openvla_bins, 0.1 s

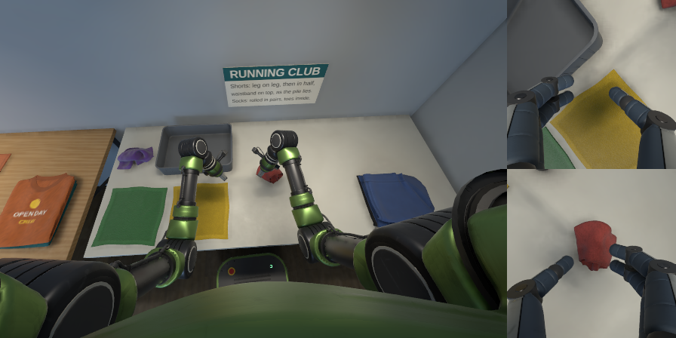R 58 -14 902, -4 12 99, 56 -82 13, 45, tips 0 -32 146, 12 30 146, -12 31 147. L -165 7 891, -4 12 99, 72 70 -6, 45, tips 0 31 145, 12 -30 147, -12 -30 147. Base. Camera 1740, 0 -48 -88

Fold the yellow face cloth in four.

128 128 128 128 128 128 92 128 128 128 128 128 128 128 128 128 128 128 128 128 128 128 91 128 128 128 128 128 128 128 128 128 124 152 127
